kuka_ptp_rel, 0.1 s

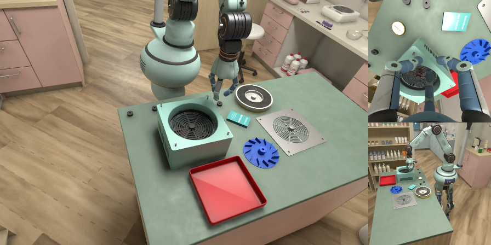R joints 94 26 104 6 50 -23, -34 -485 1040, 1 0 -100, 26 -97 0, 34, tips 0 -25 147, 22 12 147, -22 12 147. Torso joints 318. Base. Camera -414 -1019 1560, 29 61 -74, 93 -35 7

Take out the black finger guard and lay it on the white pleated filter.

PTP_REL {A1 2.68, A2 1.81, A3 -2.75, A4 -0.13, A5 1.14, A6 -2.52}
GRIP(34.0)
